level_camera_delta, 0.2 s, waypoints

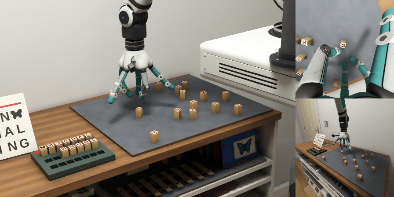R -55 513 1364, 0 100 -1, -51 0 86, 34, tips 0 -25 147, 112 -36 129, 14 20 146, -15 20 146, -108 -35 133. Base. Camera 1444, -2 36 93, 100 4 0

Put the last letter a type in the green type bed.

R538501554500510499501t500500500i500500500m500500500r499501500l496499496 B500500500
